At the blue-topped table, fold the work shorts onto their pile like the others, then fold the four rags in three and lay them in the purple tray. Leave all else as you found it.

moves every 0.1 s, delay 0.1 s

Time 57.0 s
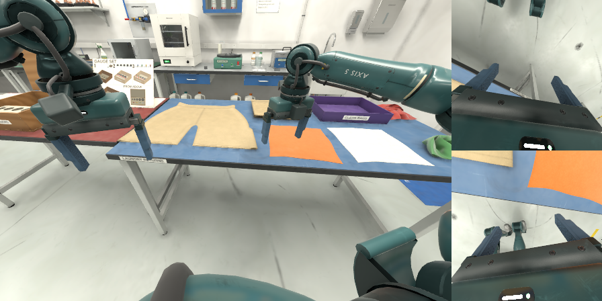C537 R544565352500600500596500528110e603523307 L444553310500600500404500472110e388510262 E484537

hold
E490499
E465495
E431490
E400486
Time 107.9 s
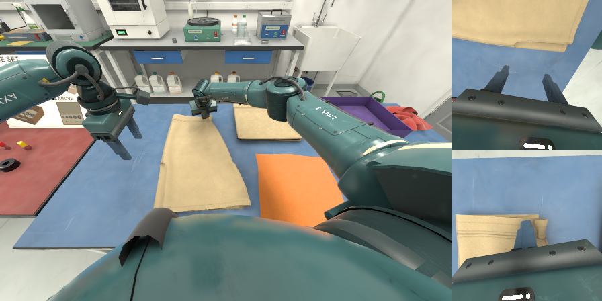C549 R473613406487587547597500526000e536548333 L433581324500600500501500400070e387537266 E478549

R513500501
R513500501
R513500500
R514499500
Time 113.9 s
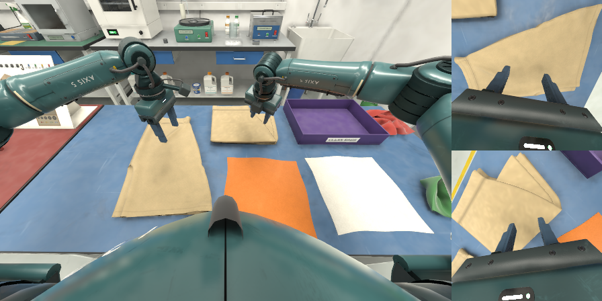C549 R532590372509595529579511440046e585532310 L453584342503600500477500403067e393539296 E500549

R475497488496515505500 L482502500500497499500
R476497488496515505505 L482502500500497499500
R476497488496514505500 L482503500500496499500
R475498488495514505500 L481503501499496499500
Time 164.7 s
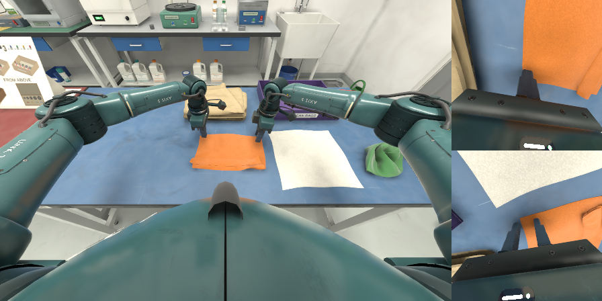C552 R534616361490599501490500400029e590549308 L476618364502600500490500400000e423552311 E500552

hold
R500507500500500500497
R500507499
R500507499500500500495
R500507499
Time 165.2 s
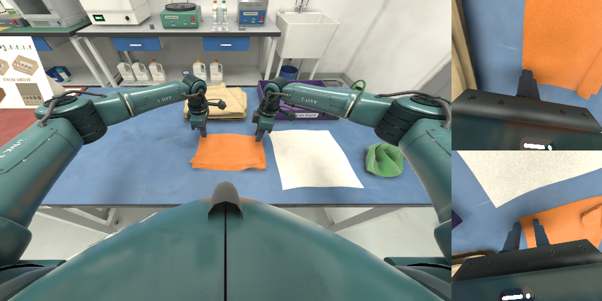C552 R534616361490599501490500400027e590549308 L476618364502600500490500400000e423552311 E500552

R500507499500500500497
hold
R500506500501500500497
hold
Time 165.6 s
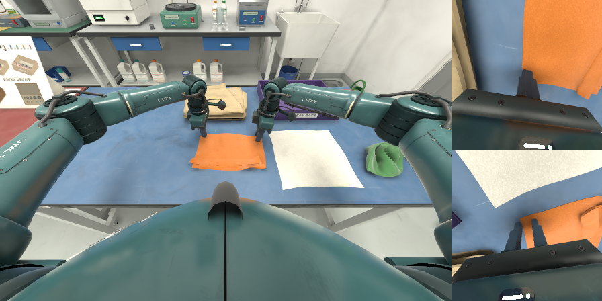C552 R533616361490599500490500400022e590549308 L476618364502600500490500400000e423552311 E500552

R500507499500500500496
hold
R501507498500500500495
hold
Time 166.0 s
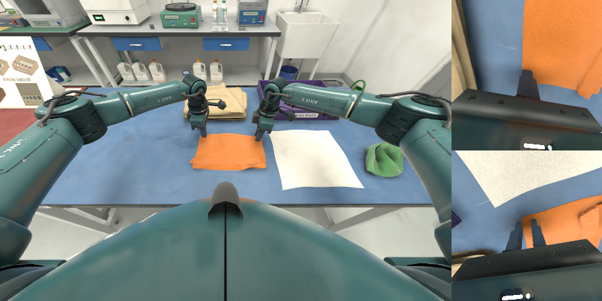C552 R533615361490599501490500400019e590549308 L476618364502600500490500400000e423552311 E500552

R501507498500500500496
hold
R501507499500500500497
R501507498
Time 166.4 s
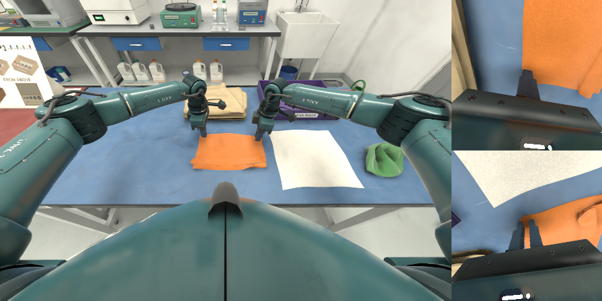C552 R533615360490599501490500400012e591549307 L476618364502600500490500400000e423552311 E500552

hold
R501507498499500499495
R501507497
hold
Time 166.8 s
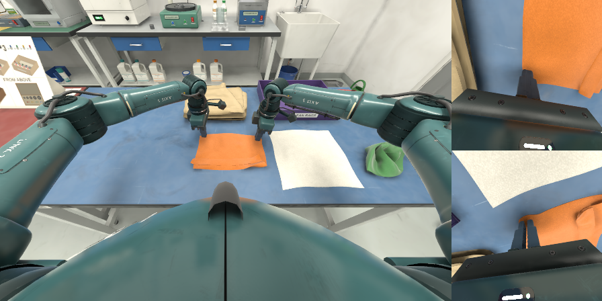C552 R533615360490599501491500400001e591549307 L476618364502600500490500400000e423552311 E500552

hold
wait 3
R501500499 L500496500
R501494498500500500515 L500489499500500500515
R501490495500499499500 L502487494500499499500
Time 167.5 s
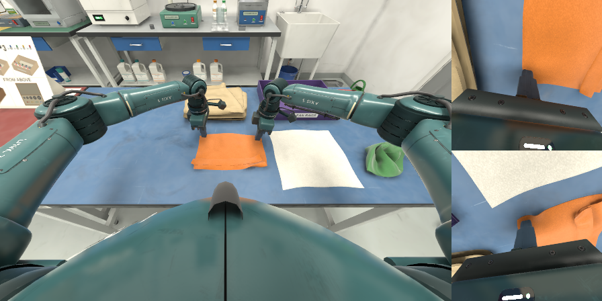C552 R533615359490600501491500400000e591549307 L476617364502600499490500400000e423551311 E500552

R501489490500499498530 L503491487500498498528
R501491487500498498500 L504494484500498498500
R501493487500498498518 L504495484500498498517
R500496485 L502497484500499498500
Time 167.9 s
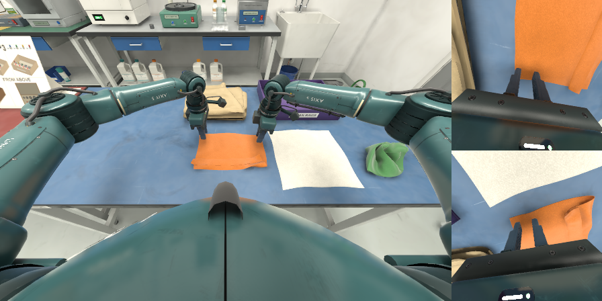C552 R534611355492600501492500400027e594546306 L477613359504600500492500400029e419550310 E500552

R499500483499500499507 L499500483499500499506
R499503482 L498503482
R499503482499500500507 L499503482500500500507
R499503482 L499503482
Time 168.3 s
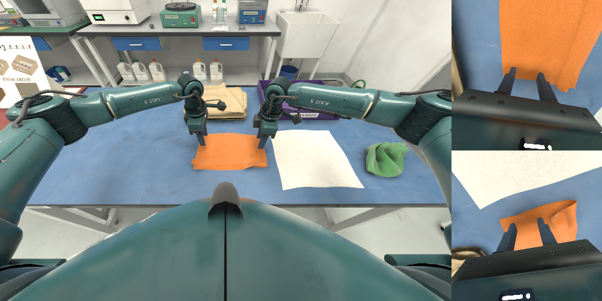C552 R533611349494600501493500400043e597546304 L477612352506600499493500400043e414550308 E500552

R499503484 L499503484
R499506490 L499506490
R499509496 L500510497
R500511500 L500512500
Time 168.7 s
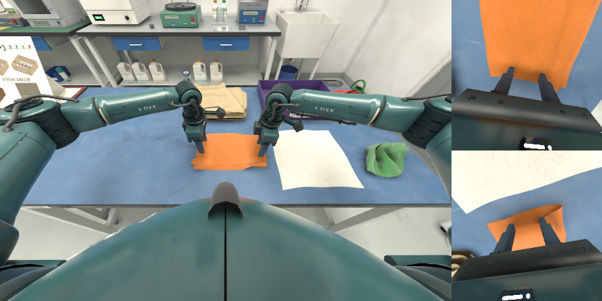C552 R533612342494600500493500400050e599546303 L477614346506600500493500400050e411551307 E500552

R500511500 L500511500
R500507500 L500506500
L500503500
hold
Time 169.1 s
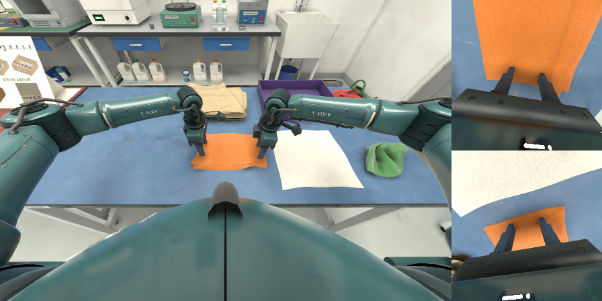C552 R533615343494600500493500400050e599548303 L477618346506600500493500400050e411553307 E500552

hold
R500504500501500500497 L500503500500500500497
hold
hold
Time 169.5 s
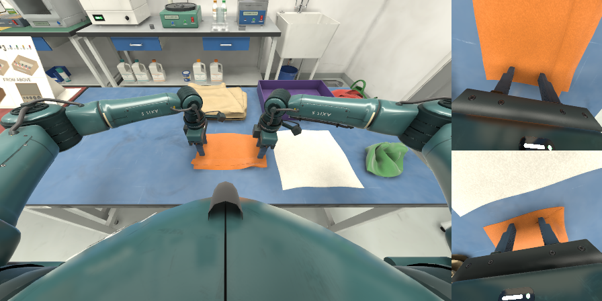C552 R533615342494600500493500400047e599548303 L477618346506600500493500400047e411553307 E500552

hold
hold
hold
R500504500
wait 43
R500504500500500500497 L500503500500500500497
hold
hold
hold
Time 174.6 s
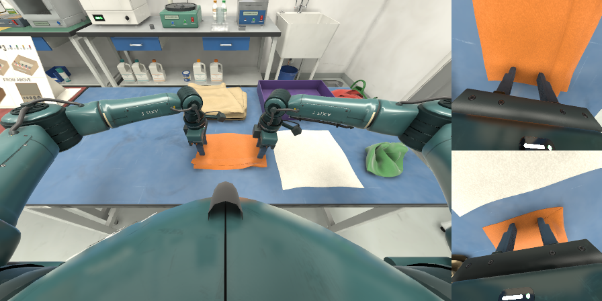C552 R533615342494600500493499400044e599548303 L477618346506600500493500400044e411553307 E500552

L500503501500500500497
L500503501500500500496
R501504501501500500497
hold
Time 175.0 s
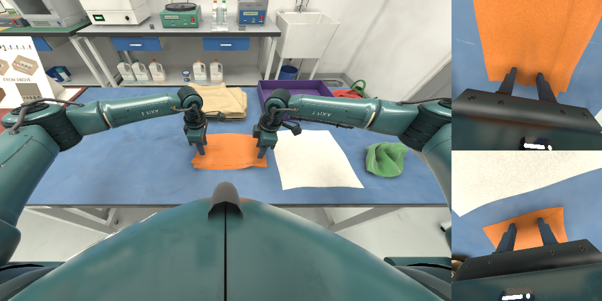C552 R533615342494600500494499400044e599548303 L477618346506600500493500400040e411553307 E500552

R501504501501500499497
hold
R500504501500500500497 L500503500500500500497
hold
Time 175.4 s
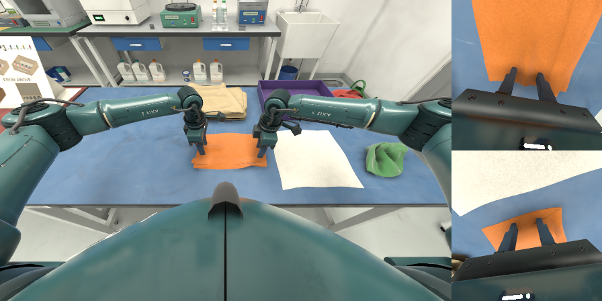C552 R533615342494600500494500400036e599548303 L477618346506600500493500400038e411553307 E500552

hold
R501504500
R501504500501500499497 L500503500500500500497
R501504500501500499496
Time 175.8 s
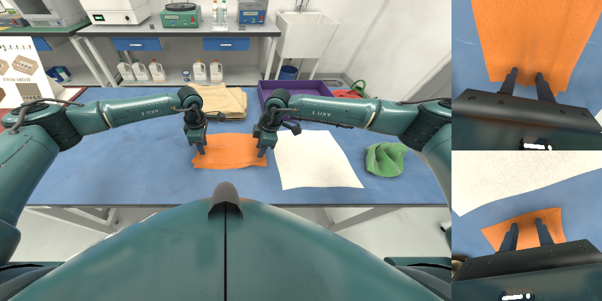C552 R533615342493600500494499400034e599548303 L477618346506600500493500400035e411553307 E500552

hold
R501504501
R501504501500500500497 L499503501500500500497
hold
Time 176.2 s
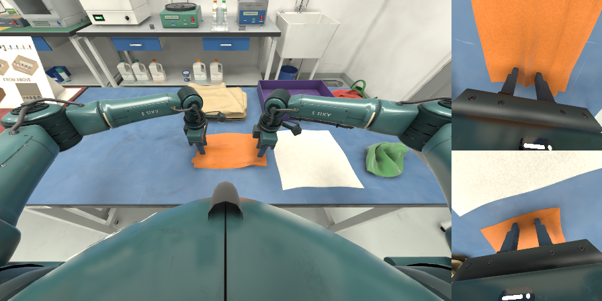C552 R533615342494600500494500400030e599548303 L477618346506600500493500400032e411553307 E500552

hold
hold
R501504501501500500497 L500503501500499500497
R501504501501500500509
hold
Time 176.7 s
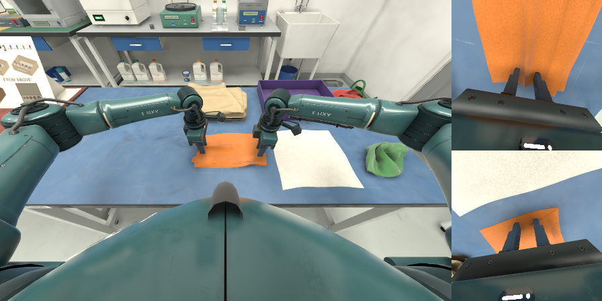C552 R533615342494600500494500400027e599548303 L477618346506600500493500400029e411553307 E500552

hold
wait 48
R500497500 L499503500500500500494
R500492501500500499504 L499503500500500500490
R500492504
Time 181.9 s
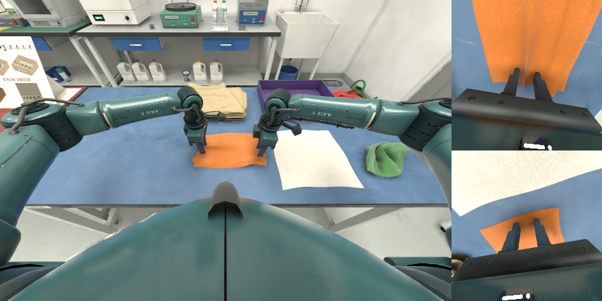C552 R533615342494600500494500400029e599548303 L477618346506600500494500400029e411553307 E500552

R501496507500500500506 L500503500500500500497
R501499509
R501500510500500500504 L500503500500500500497
R501500509
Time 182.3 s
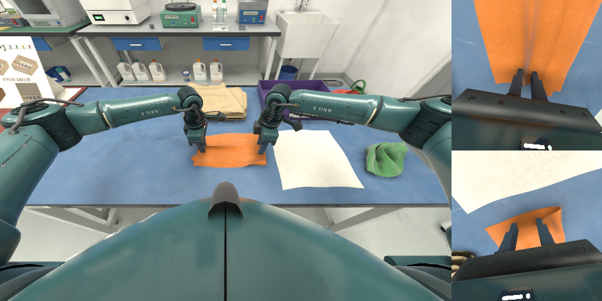C552 R533613344494600500494500400038e598547303 L477617346506600500494500400017e411553307 E500552

R501501508 L499503500500500500496
R500504505
R499507502 L500503500500500500497
R500508501
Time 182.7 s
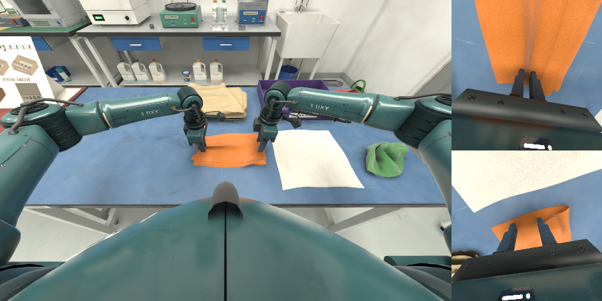C552 R534613348494600500494500400042e597547304 L477618346506600500494500400011e411553307 E500552

R500508500
R500505500
hold
L500503501499500500495
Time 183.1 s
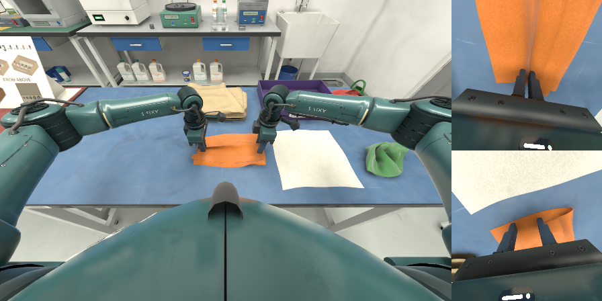C552 R533616348494600500494500400042e596548304 L477618346506600500494500400007e411553307 E500552

hold
hold
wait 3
R500503500500500500497
hold
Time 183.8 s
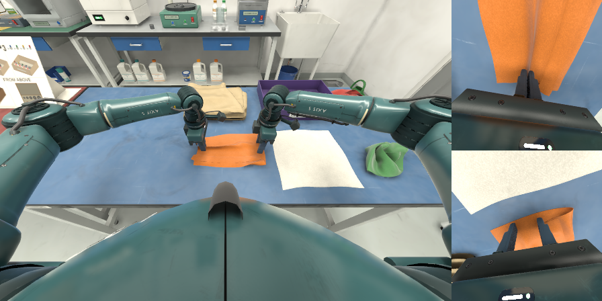C552 R534616348494600500494500400042e596548304 L477618346506600499494500400002e411553307 E500552

hold
hold
R500503500500500500497
hold
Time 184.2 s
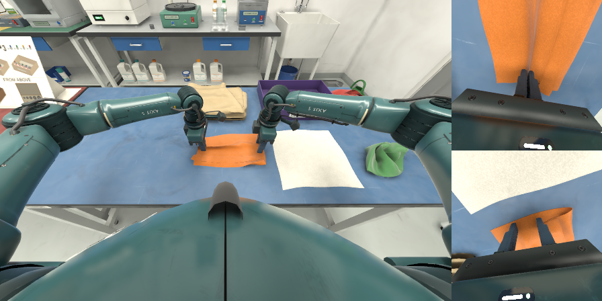C552 R533616348494600500494500400039e596548304 L477618346506600499494500400002e411553307 E500552

R500503500500500500497
hold
R501503500500500500497
hold
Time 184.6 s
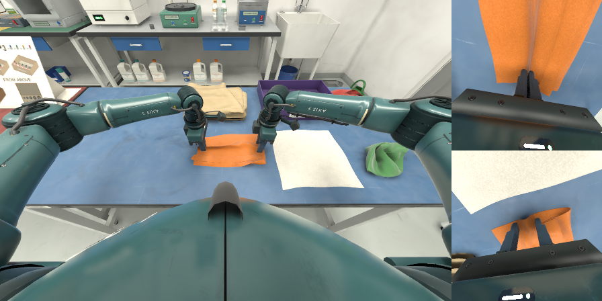C552 R533616348494600500494500400034e596548304 L477618346506600499494500400002e411553307 E500552

R501503500500500500497
hold
R500503500500500500497
hold
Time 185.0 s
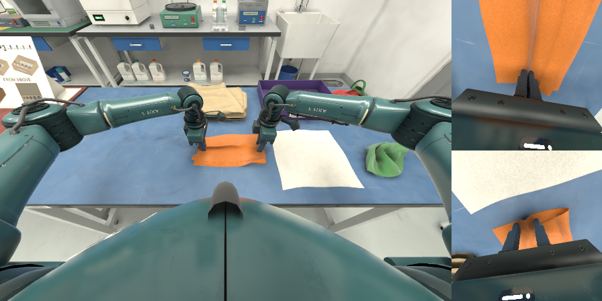C552 R533616348494600500494500400028e596548304 L477618346506600499494500400002e411553307 E500552

hold
hold
R501503500500500500497
R501503500500500500496
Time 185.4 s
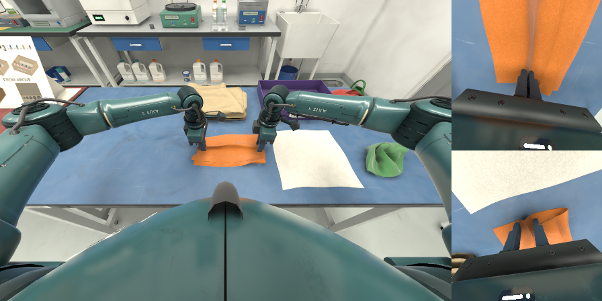C552 R533616348494600501494500400023e596548304 L477618346506600499494500400002e411553307 E500552

hold
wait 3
R501503500500500500497
R501503500500500500508
hold
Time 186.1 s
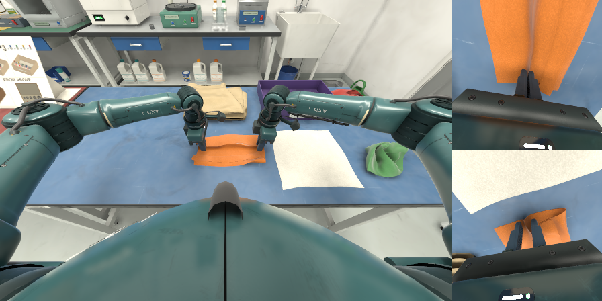C552 R533616348494600501494500400019e597548304 L477618346506600499494500400002e411553307 E500552

hold
R500503500500501499496
hold
R501503500500500500500
hold
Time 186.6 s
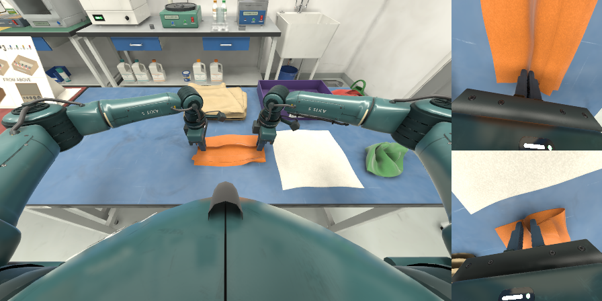C552 R533616348494600501493500400016e596548304 L477618346506600499494500400002e411553307 E500552

R501503500500500500496
hold
hold
hold
R500503500499500500497
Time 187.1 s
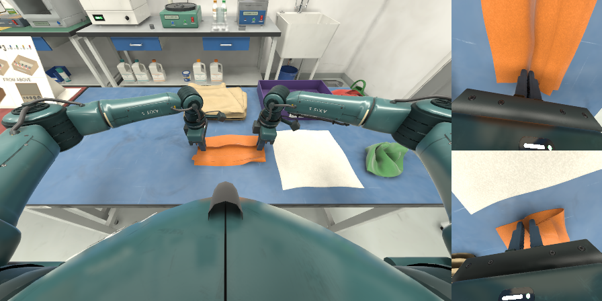C552 R533616348494600501493500400012e597548304 L477618346506600499494500400002e411553307 E500552

hold
R500503500500500500497
hold
R501503500
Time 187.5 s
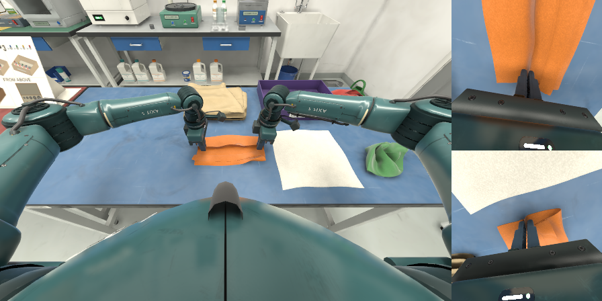C552 R533616348494600500493500400003e596548304 L477618346506600499494500400002e411553307 E500552

hold
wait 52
R501497500 L499497500
R501491500 L499491500
R500486501 L500486500
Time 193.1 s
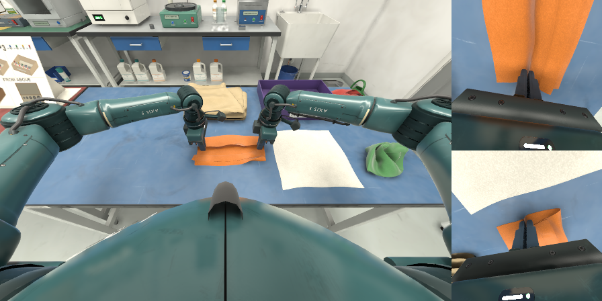C552 R534615348494600500493500400003e597548304 L477617346506600499494500400002e411552306 E500552

R499484499 L500484499
R498480494500499500500 L498480495
R497476488500498500500 L497476489500498500500
R496475484500498500500 L496474486
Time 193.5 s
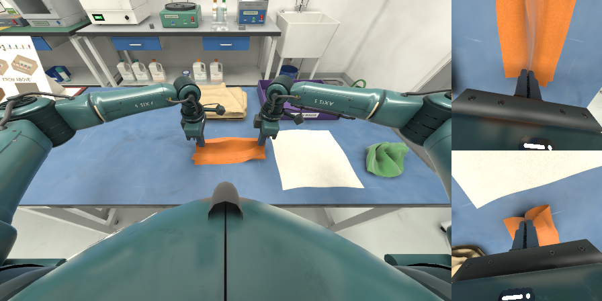C552 R533607346494600501494500400003e598545304 L476609344506600499494500400002e410549306 E500552

R496475484500498500500 L496475486500498500500
R495475484499497500500 L496475486500498500500
R495474485 L496475486500497500500
R495474484500498500500 L496475486
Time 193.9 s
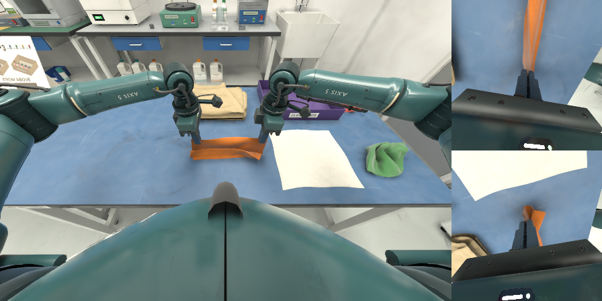C552 R531596339494600500498500400003e600540303 L475598338506600500498500400002e405545305 E500552

R496475484500498500500 L496475486499498500500
R498477481e504486497 L498477482e497495498
R499479479 L499479478e494487497
R500480477 L499480476
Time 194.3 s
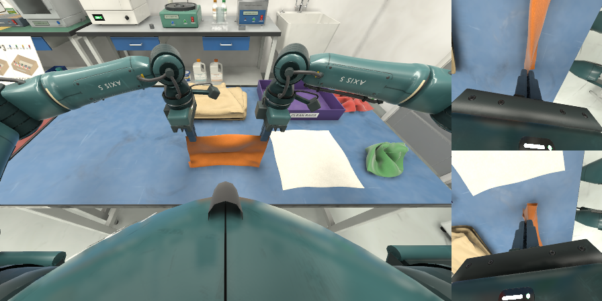C552 R530586331494600500500500400003e602535302 L474588331506600500500500400002e402541303 E500552

R500480477 L500479477500500500500
R500479477 L500480477
R500480477 L500481477
R500479477 L500480477
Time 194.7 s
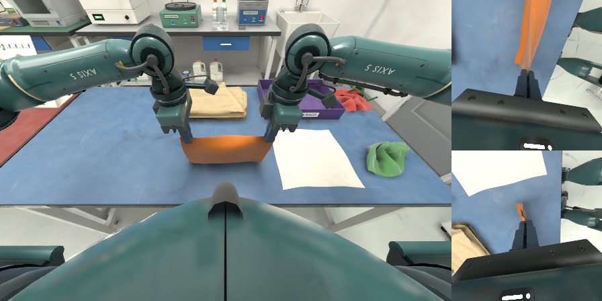C552 R530576321494600501500501400003e604531299 L474578321506600500500500400002e399535301 E500552

R499480477 L500481477
R499485479 L500485479
R500490481e502491497 L500490481
R500492483e503492497 L500492483
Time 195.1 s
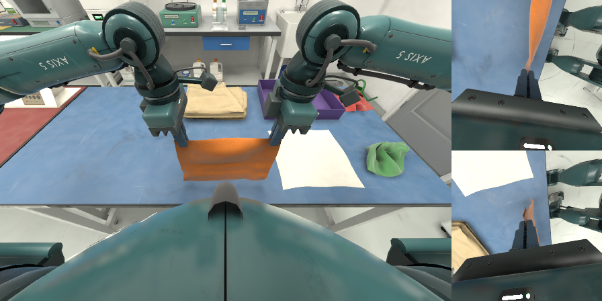C552 R530569312494600501500501400003e606527298 L474571312506600500500500400002e398531300 E500552

R500492483e502493497 L499493483
R500492482 L500493482
R500493483 L500493483
R500496490 L500495490
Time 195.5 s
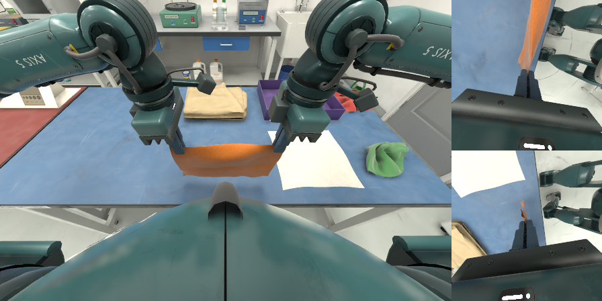C552 R530566305494600501500501400003e607524297 L474568304506600500500500400002e397529300 E500552

hold
R500500500499500500500 L500500500
hold
hold
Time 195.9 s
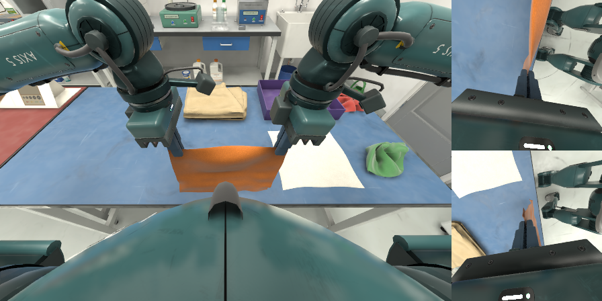C552 R530566303494600500500500400003e607523296 L474567303506600500500500400002e397528299 E500552

hold
hold
hold
hold
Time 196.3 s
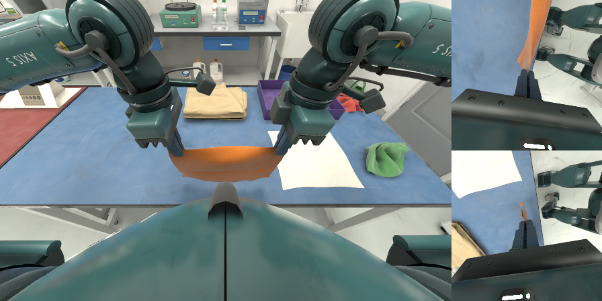C552 R530566303494600500500500400003e607524296 L474567303506600500500500400002e397528299 E500552

hold
hold
hold
hold
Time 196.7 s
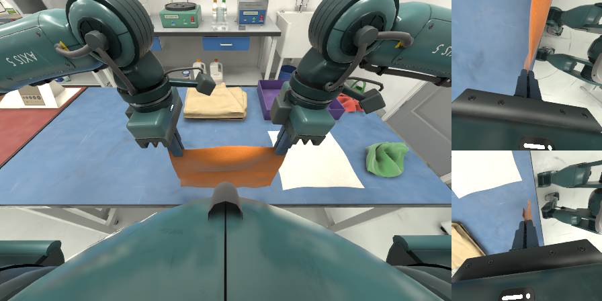C552 R530566303494600500500500400003e607524296 L474567303506600500500500400002e397528299 E500552

hold
hold
hold
hold
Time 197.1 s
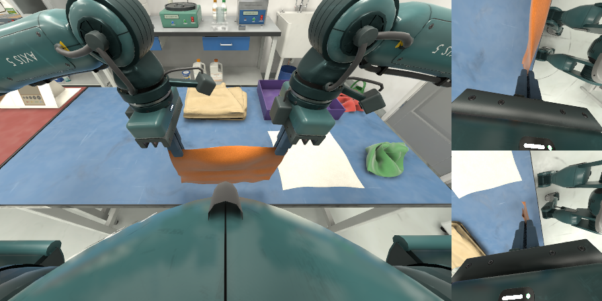C552 R530566303494600500500500400003e607524296 L474567303506600500500500400002e397528299 E500552

hold
hold
hold
hold
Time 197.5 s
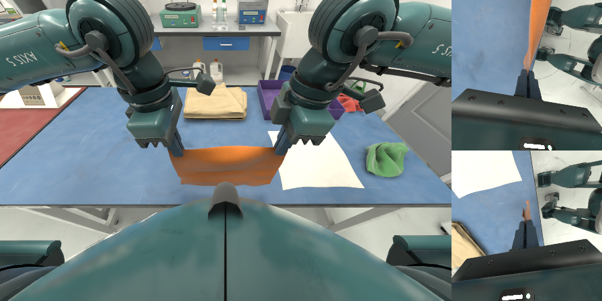C552 R530566303494600500500500400003e607524296 L474567303506600500500500400002e397528299 E500552

hold
hold
hold
hold
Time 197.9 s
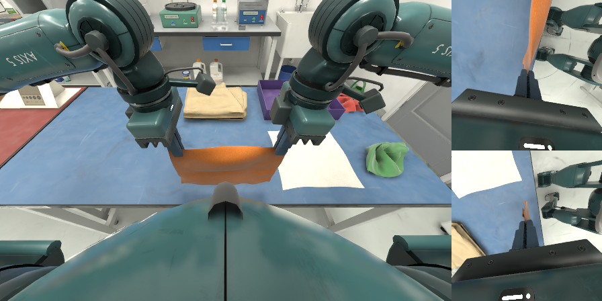C552 R530566303494600500500500400003e607524296 L474567303506600500500500400002e397528299 E500552

hold
hold
R500507502499500500500 L500507502499500500500
R500513504497500500500 L500514504498500500500
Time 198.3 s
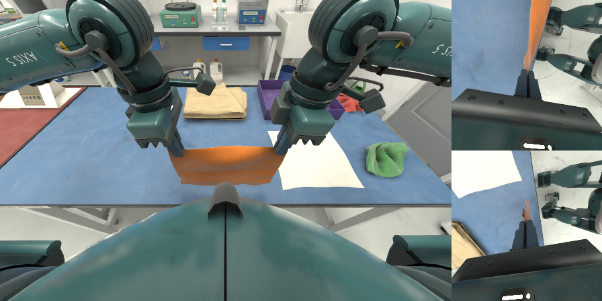C552 R530566303494600500500500400003e607524296 L474568303506600500500500400002e397528300 E500552

R500517506496500500500 L500517506497500500500
R500517506497500500500 L500516507496500500500
R500517509497500500500 L500516510496500500500
R500517514495500500500 L501517514496500500500
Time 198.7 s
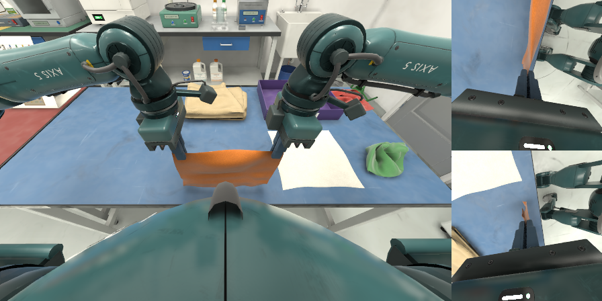C552 R530573306494600495500495400003e607528297 L474575305506600494500494400002e397532300 E500552

R500518517495499500500 L501517516495500500500
R500518517495500500500 L500518517495500500500
R500518516495500500500 L500517517495500500500
R500518516496500500500 L500517516495500500500
